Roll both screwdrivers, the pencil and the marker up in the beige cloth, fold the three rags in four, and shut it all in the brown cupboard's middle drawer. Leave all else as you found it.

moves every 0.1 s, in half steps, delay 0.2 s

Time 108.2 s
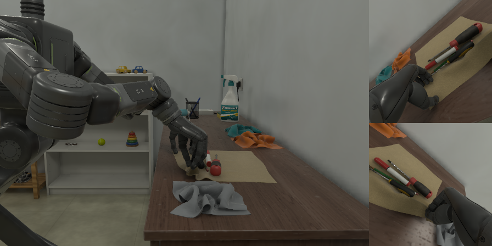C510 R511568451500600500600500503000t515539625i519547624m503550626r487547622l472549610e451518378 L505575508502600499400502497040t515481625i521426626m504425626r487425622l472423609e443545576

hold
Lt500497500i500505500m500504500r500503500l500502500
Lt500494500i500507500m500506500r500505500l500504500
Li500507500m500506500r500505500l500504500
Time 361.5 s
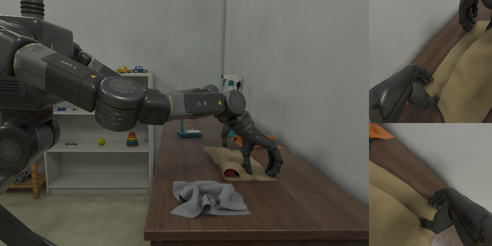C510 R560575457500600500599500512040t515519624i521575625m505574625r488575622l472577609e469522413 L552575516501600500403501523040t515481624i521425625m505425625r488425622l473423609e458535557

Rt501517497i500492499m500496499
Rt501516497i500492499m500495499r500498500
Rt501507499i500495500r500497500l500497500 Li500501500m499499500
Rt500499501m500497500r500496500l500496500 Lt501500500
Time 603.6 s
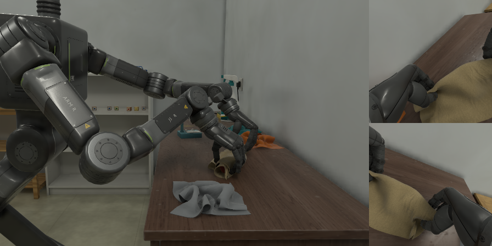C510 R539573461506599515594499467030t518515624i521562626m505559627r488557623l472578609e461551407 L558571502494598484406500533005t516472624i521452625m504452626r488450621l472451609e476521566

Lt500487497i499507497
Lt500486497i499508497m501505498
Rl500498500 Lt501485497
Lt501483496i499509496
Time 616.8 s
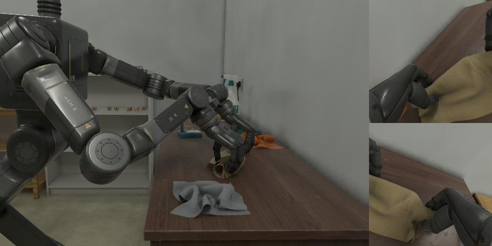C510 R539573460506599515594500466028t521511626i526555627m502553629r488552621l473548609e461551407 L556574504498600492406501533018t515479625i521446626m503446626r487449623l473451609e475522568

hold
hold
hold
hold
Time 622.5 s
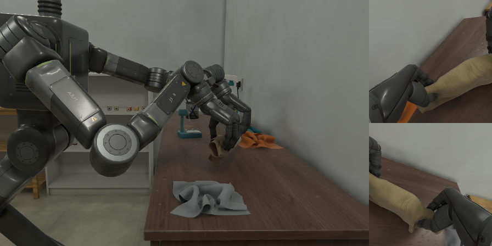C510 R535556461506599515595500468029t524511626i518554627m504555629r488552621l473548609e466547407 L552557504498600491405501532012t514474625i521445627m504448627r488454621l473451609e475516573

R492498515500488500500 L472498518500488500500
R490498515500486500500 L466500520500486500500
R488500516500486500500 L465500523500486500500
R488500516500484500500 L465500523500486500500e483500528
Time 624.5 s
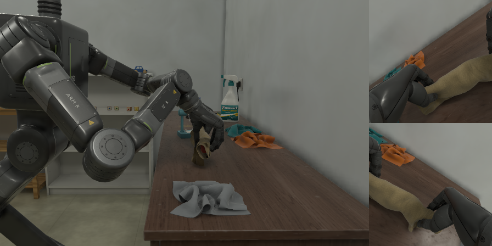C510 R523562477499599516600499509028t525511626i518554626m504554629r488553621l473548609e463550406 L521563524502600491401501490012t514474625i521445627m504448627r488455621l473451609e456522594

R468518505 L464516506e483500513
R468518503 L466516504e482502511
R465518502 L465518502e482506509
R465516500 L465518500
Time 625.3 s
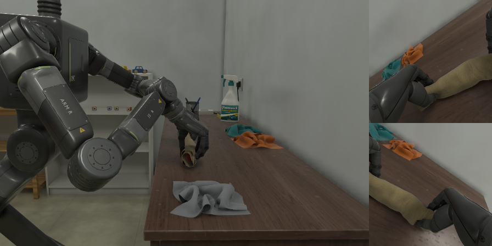C510 R511569479499599515600499510028t525511626i518554626m504554629r488553621l473548609e455555404 L508570525502600491401501490012t514474625i521445627m504448627r488455621l473451609e449524599

R466512497 L466512497
R470508498 L470510496
R477508498 L476508496
R485504500 L485504498
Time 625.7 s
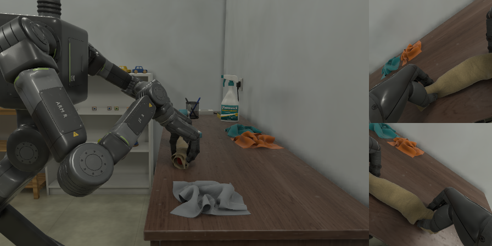C510 R505572478499599516600499510028t525511626i518554626m504555629r488553621l473548609e451557403 L501573525502600491401502490012t513474625i521445627m504448627r488454621l473451609e446526600

R492504500
hold
L498500499
Lm501510495
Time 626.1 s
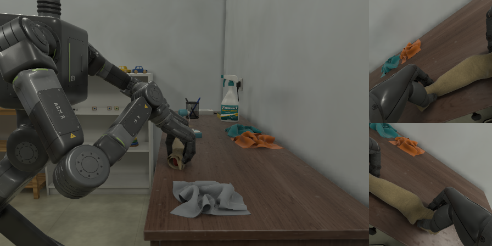C510 R503572478499599516600499510028t525511626i518554626m504555629r488553621l473548609e450558402 L500573525502600491401501490012t513473625i521445627m504448627r488454621l473451609e445526601

hold
hold
R499498498
hold
hold
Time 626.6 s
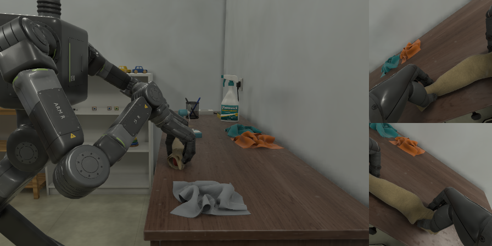C510 R503572478499599515600499510028t525511626i518554626m504555629r488553621l473548609e450558402 L500574525502600491401501490012t513473625i521445627m504448627r488454621l473451609e445526601

hold
R499498498
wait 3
Rt496537493
Rt496533494i502487495m500491494r500502500l498504501 Lt503478494i499511496m500506496r499497500l499497500
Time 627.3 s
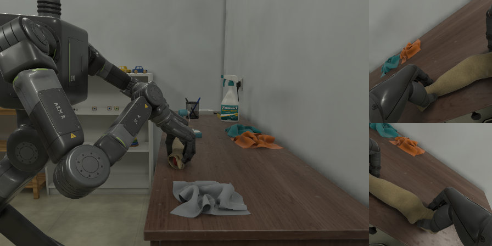C510 R503572478499599515600499510028t525511626i518554626m504555629r488553621l473548609e450557402 L500574525502600491401501490012t513474625i521445627m504448627r488454621l473451609e445526601

Rt494518498i502502500m499508498r500510501l496513503 Lt502491497i500495500m500493498r498486502l497486501
Rt492503499i502525501m500525499r500521501l498532501 Lt502505500i500483500m500483500r499475502l499474501
Rt491498499i501524500m501522498r500524500l501533499 Lt501510500i500481499m501481499r499473501l500478500
Rt492493498i501522497m501516497r500518499 Lt501514500i500481498m501485498r501483499
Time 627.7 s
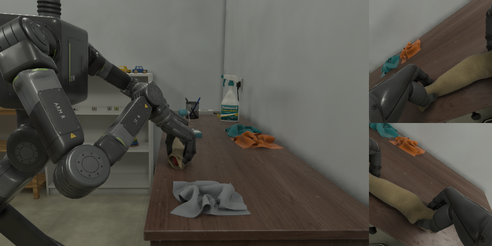C510 R503572478499599515600499510030t523514626i520559628m503560628r488560622l470557611e450557402 L500574525502600491401501490014t514471624i521441627m503443626r487446622l471443610e445526601

Rt496495499m500510497r500512499 Lt500508500i500492499m500490499r501491499l502492499
Rt499498500i500505499m500505499 Lt500503500m500495500r501497499l501495499
Ri500501500m500503500
Lt500499500
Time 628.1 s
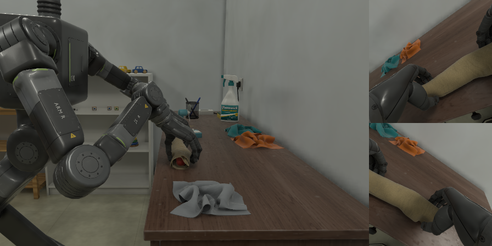C510 R503572478499599515600499510057t514510624i521584625m504582625r488582621l472586610e450557402 L500574525502600491401501490045t515483624i521423626m504424625r487424622l472423610e445526601

hold
hold
hold
hold
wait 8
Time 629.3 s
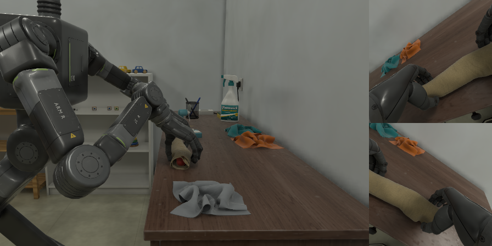C510 R503572478499599515600499510058t515510625i521584625m504583625r488584621l472586609e450557402 L500574525502600491401501490044t515483624i521423626m504423625r488423622l472421609e445526601

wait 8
L501500498
R499500498
hold
hold
hold
R500496500 L499492498
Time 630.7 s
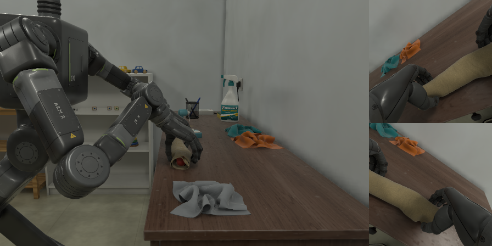C510 R503572478499599515600499510058t515510625i521584625m504583625r488584621l472586609e450557402 L500574525502600491401501490044t515483624i521423626m504423625r488423622l472421609e445526600

R498490501 L499486498
R498478501498498501500 L499472498502500501500
R499464498 L499462498502502501500
R501454498496498499500 L501452496502502501500
R500452494496496499500 L500452494502504501500
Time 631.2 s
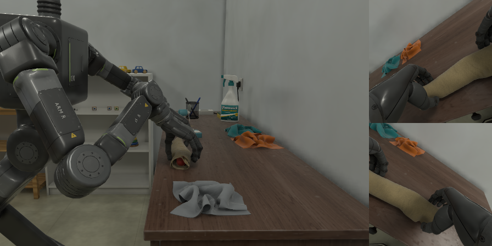C510 R503570478499599515599500510058t515510625i521584625m504583625r488584621l472586609e452557403 L500571525502600492401501490044t515483624i521423626m504423625r488423622l472421609e446525600

R501460487496488499500 L503458489502514501500
R503468480496480499500 L504466484504524501500
R505478474495474497500 L507474479504530499500
R504482472495474497500 L506480477502532499500
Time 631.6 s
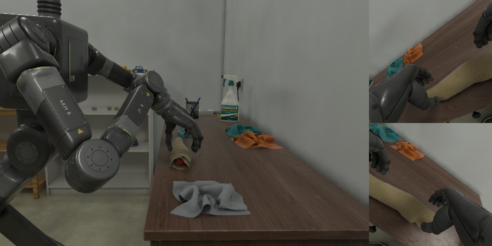C510 R504561476498599512598499518058t515510625i521584625m504583625r488584621l472586609e456554402 L501562523500600494400500498044t515483624i521423626m504423625r488423622l472421609e449522600

R504486470495474497500 L506482477502532499500
R504484472496474499500 L506484477502532499500
R504486472496474499500 L506482477504532499500e512482499
R504486472495474497500 L506482477504532499500e514480498
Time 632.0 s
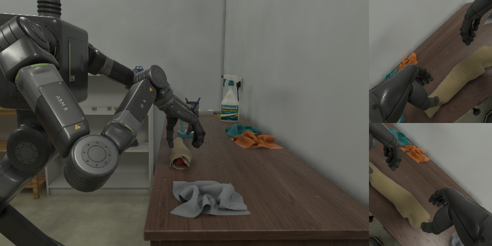C510 R505559472499600508595499532058t515510625i521584625m504583625r488584621l472586609e457550395 L502559520500600496401500517044t515483624i521423626m504423625r488423622l472421609e451519600

R504486470495474497500 L505482476502532499500
R504486470495474497500 L505484476502532499500
R504484470495474497500 L508482477502532499500
R502486472495476497500 L507482479502532499500
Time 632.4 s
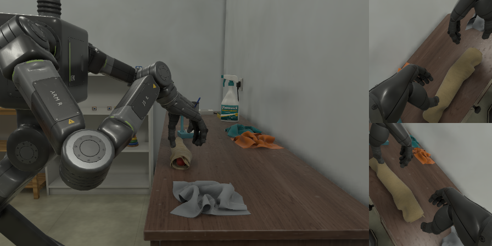C510 R506556465499600504586499551058t515510625i521584625m504583625r488584621l472586609e457545388 L503556515499600498408500540044t515483624i521423626m504423625r488423622l472421609e454516599

R503486474498478499500 L507484479502528499500
R502488479498480499500 L503486482501524498500
R501490483498484499500 L502488487501518498500
R501494489498490499500 L500492492502512499500
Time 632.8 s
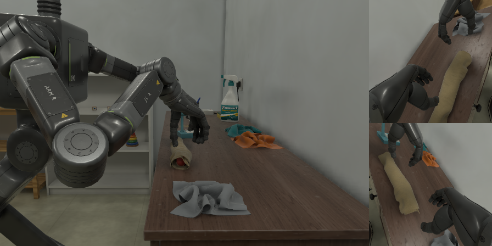C510 R507554461500600502579499562058t515510625i521584625m504583625r488584621l472586609e456541382 L505553511499600500417500556044t515483624i521423626m504423625r488423622l472421609e456514598

L499496496500506500500
L499498498
hold
hold
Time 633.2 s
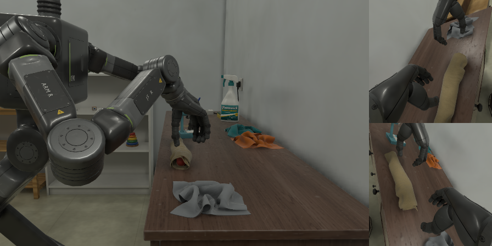C510 R507553459500600500575500567058t515510625i521584625m504583625r488584621l472586609e456540381 L505552510500600500421500562044t515483624i521423626m504423625r488423622l472421609e457514598

hold
hold
hold
R496498501
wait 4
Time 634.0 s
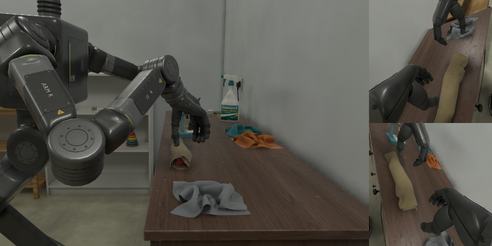C510 R507553459500600500575500567058t515510625i521584625m504583625r488584621l472586609e456540381 L505552510500600500421500562044t515483624i521423626m504423625r488423622l472421609e457514598

B500494500
B500483500
B500470500
B500459499
B500450499
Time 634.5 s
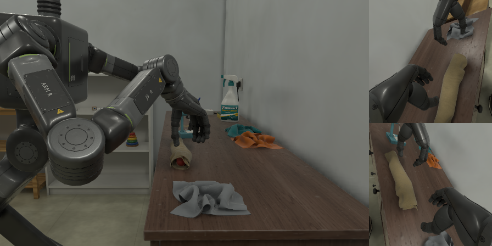C510 R507553454500600500575500567058t515510625i521584625m504583625r488584621l472586609e456540375 L506552505500600499421500561044t515483624i521423626m504423625r488423622l472421609e457514591

B500443499
B499438500
B499437499
B500437499
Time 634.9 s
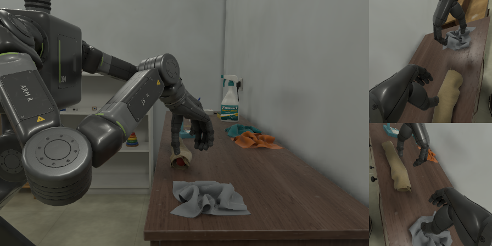C510 R508553432500600500575500566058t515510625i521584625m504583625r488584621l472586609e457540351 L506552483500600500421500562044t515483624i521423626m504423625r488423622l472421609e458514568

B500441499
B500445500
B500453500
B500462499
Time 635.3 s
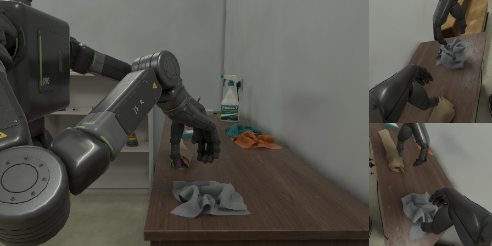C510 R509553403500600501575499566058t515510625i521584625m504583625r488584621l472586609e458540326 L507552454500600500422500562044t515483624i521423626m504423625r488423622l472421609e459514542

B500474499
R498496507 B500486500
hold
hold
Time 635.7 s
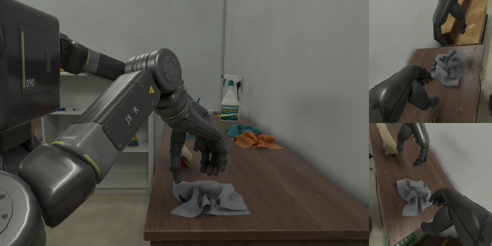C510 R509553390500600501575499566058t515510625i521584625m504583625r488584621l472586609e458540314 L508552441500600501422500562044t515483624i521423626m504423625r488423622l472421609e460514530

hold
hold
hold
hold
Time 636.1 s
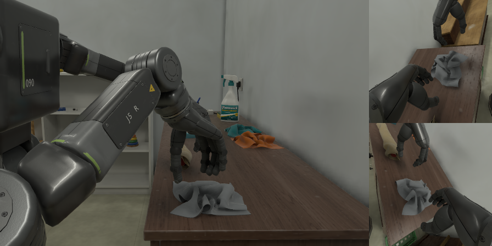C510 R509553392500600500575500566058t515510625i521584625m504583625r488584621l472586609e458540314 L508552442500600500422500562044t515483624i521423626m504423625r488423622l472421609e460514530

hold
hold
R499500502t500503500i500497500m500497500r500497500l501498500 L498500499t500497500i500504500m500503500r500503500l500503500
R497502503500502500500t500508500i500492500m500492500r500492500l501492500 L496504495t500495500i500506500m500505500r500508500l500506500
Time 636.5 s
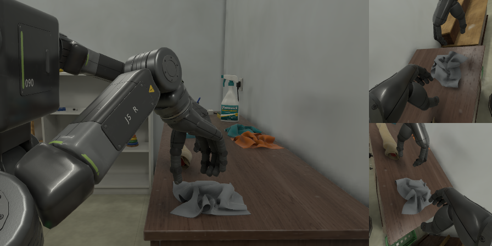C510 R509553391500600500575500566058t515510625i521584625m504583625r488584621l472586609e458540313 L508552442500600500422500562044t515483624i521423626m504423625r488423622l472421609e460514530

R495508505500504500500t500511500i500488500m500488500r500488500l500489500 L495510489t500495500i500506500m500505500r500505500
R492512509500506500500t500511500i500488500m500488500r500488500l500490500 L494514485t500496500i500507500m500505500r500505500l500506500
R491518513500506500500t500511500i500493500m500493500r500490500l500491500 L493518481500502500500t500496500m500505500r500504500l500505500
R490520515500508500500t500504500i500495500m500495500r500495500l500496500 L492522479t500496500m500505500
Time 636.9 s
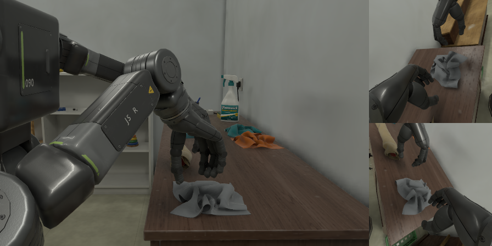C510 R509554392500600500576500565040t515518625i521574626m504574625r488575621l472576610e458541314 L507553441500600500422500562034t515478624i521429626m504428625r488429622l472427609e461515529

R492520515500508500500t500504500i500497500m500497500r500497500l500496500 L492524479t499500500m500501500
R492520515500508500500t501508498i500494499m500497499 L491524477500502500500t500492498i500505498m500502499
R492520515499508498500t500502500i500499500m500499500 L493524477t500498500i500500499m500501500
R490522515500510500500 L493524477i500499500m500501500
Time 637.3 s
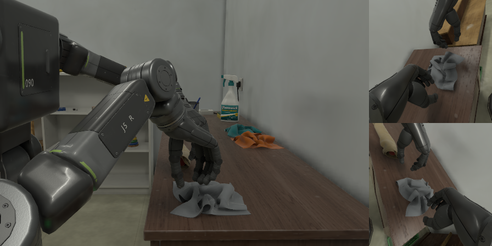C510 R507559395500600500580500560024t515527625i521566625m504567625r488567621l472569610e456544317 L506559436500600500422500563026t515474624i521435625m504433625r488433621l472431609e462518526

R489520513500510500500 L491524477
R489520513500508500500t500499500 L492522479500502500500
R490520515500508500500 L492522479
R492522515500508500500 L492522479
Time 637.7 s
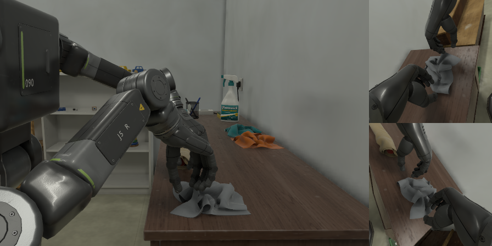C510 R506563398500600500583500555024t515527625i521567625m504567625r488567621l472569610e455547319 L505564432500600500423500564024t515473624i521434625m504434625r488433621l472431609e463522523

R492520515500508500500 L492522479
R493516512499506498500 L493518481
R494510508500504500500 L496512487
R495506505500504500500 L498506492499502498500
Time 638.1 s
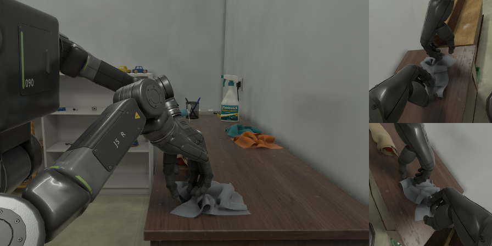C510 R504567400500600500586500552024t515527625i521567625m504567625r488567621l472569610e454550322 L504568428500600500423500564024t515473624i521434625m504434625r488433621l472431609e464525520

L497502497
L498500499
hold
hold
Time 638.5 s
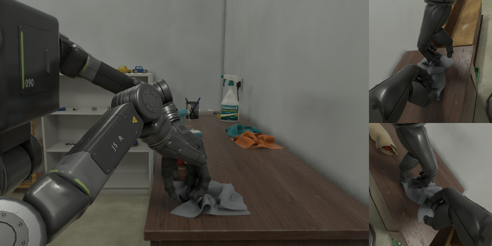C510 R504568401500600500587500550024t515527625i521567625m504567625r488567621l472569610e453551323 L504569427500600500424500565024t515473624i521434625m504434625r488433621l472431609e464526519

hold
R499500498 L498496501
R499502498500502500500 L497494503
R499508498500506500500 L497490505
R500510500500508500500 L496486507
R500512500500510500500 L494482508501500502500
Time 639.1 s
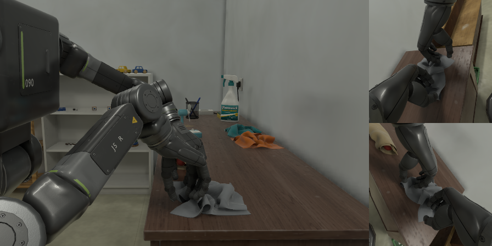C510 R504569401500600500588500548024t515527625i521567625m504567625r488567621l472569610e453551323 L503569428500600500424500565024t515473624i521434625m504434625r488433621l472431609e464526520

R499514498498510501500 L493478510
R499514498498510501500 L495478512
R499512498500508500500 L495478512
R500510500 L495478510
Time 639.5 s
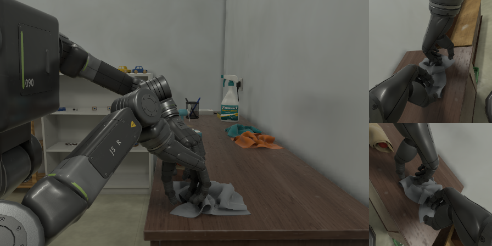C510 R504571401500600500590501543024t515527625i521567625m504567625r488567621l472569610e451553324 L503565429500600500424500565024t515473624i521434625m504434625r488433621l472431609e463524521

R500510500 L495478510
R502508499 L496480509
L496482507
R500502500 L497486505
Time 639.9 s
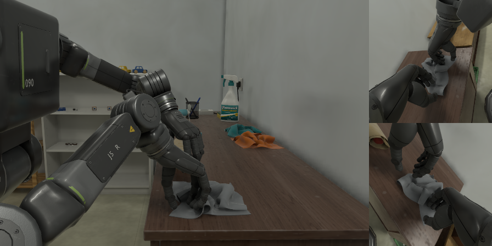C510 R504574401500600500591500541024t515527625i521567625m504567625r488567621l472569610e450554324 L502562431499600500424500565024t515473624i521434625m504434625r488433621l472431609e463522523

R500502500 L497492503
hold
hold
hold
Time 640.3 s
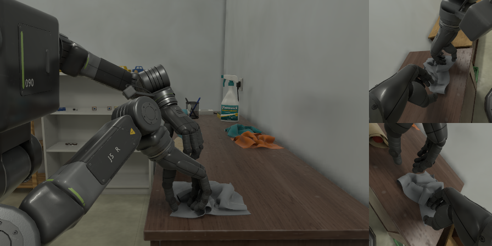C510 R505575401500600500591500541024t515527625i521567625m504567625r488567621l472569610e450554324 L501560432499600500424499565024t515473624i521434625m504434625r488433621l472431609e463521524

hold
R498500501
R498502501
R498506499
R499506498
R499508498
hold
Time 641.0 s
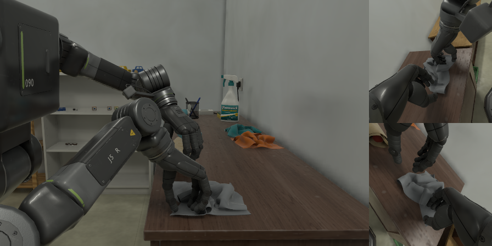C510 R505575401500600500591500541024t515527624i521567625m504566625r488567621l472569610e450554324 L501560432499600500424499565024t515473624i521434625m504434625r488433621l472431609e463521524

R498506499
hold
Ri501499500
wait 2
Rt499500500
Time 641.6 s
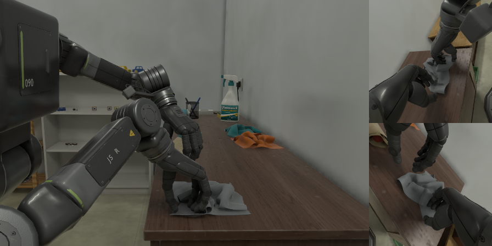C510 R505575401500600500591500541024t515527624i521566625m503566625r488567621l472569610e450554324 L501560432499600500424499565024t515473624i521434625m504434625r488433621l472431609e463521524

Rm499500500
hold
Ri499500500
Rt500503500i499497500m500498500r500498500l500497500
R499504498t500505500i500495500m501495500r500496500l500494500
Rr500496500
R499506498t500505500i500495500m500495500r500496500l500494500
Rt500505500i500495500m500495500r500496500l500494500
Rt500505500i500495500m500495500r500496500l500494500
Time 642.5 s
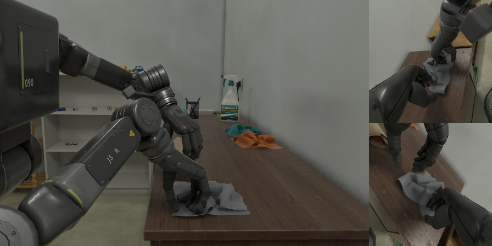C510 R505575401500600500591500541015t515532625i521561626m504561625r488562621l472563610e450554324 L501560432499600500424499565024t515473624i521434625m504434625r488433621l472431609e463521524

Rt500505500i500494500m500495500r500495500l500494499 L500498500
Rt500506500i500494500m500495500r500495500l500494499
R499504498t500506500i500494500m500495500r500495500l500494500
Rt500506499i500493499m500495500r500495500l501495500
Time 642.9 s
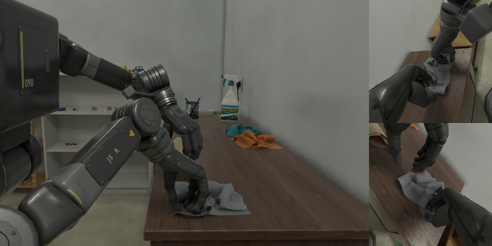C510 R505575401500600500591500541004t515536625i521555626m504555625r488557622l472555609e450554324 L501560432499600500424499565024t515473624i521434625m504434625r488433621l472431609e463521524

Rt500507499i500493498m500495500r500495500l501496500
Rt500507500m500495500r500495500
R498506499m500496500r500495500
R499506498i499498499m500499499
